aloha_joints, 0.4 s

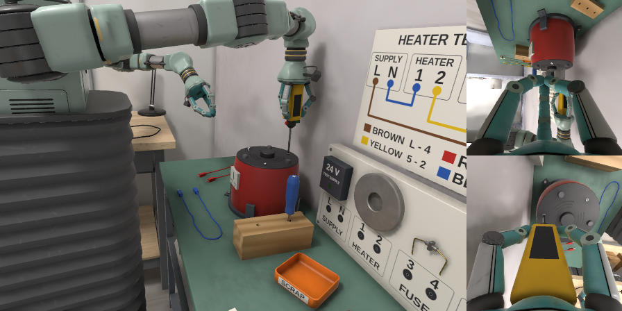R joints 101 4 -101 44 -112 108 30, 655 -65 305, 5 -1 -100, -90 43 -5, 39, tips 0 -30 146, 23 16 146, -21 12 145. L joints 71 63 -75 118 -94 52 82, 476 153 267, 25 -73 -64, 71 59 -39, 0, tips 0 8 146, 6 -4 147, -7 -3 147. Torso joints 465. Base. Camera 149 -770 481, 39 85 -35, 92 -40 5
[1.241, 1.103, -1.313, 2.066, -1.637, 0.908, 1.428, 0.00, 0.000, 0.008, 0.146, 0.006, -0.004, 0.147, -0.007, -0.003, 0.147, 1.757, 0.075, -1.758, 0.765, -1.962, 1.885, 0.518, 0.27, 0.000, -0.030, 0.146, 0.023, 0.016, 0.146, -0.021, 0.012, 0.145, 0.465, 0.000, 0.000, 0.000]

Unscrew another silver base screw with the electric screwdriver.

[1.241, 1.099, -1.313, 2.057, -1.633, 0.910, 1.422, 0.00, 0.000, 0.004, 0.145, 0.002, -0.001, 0.144, -0.002, 0.000, 0.143, 1.737, 0.072, -1.757, 0.757, -1.965, 1.866, 0.523, 0.17, 0.001, 0.000, 0.131, -0.011, -0.006, 0.122, 0.012, -0.007, 0.122, 0.465, 0.000, 0.000, 0.000]
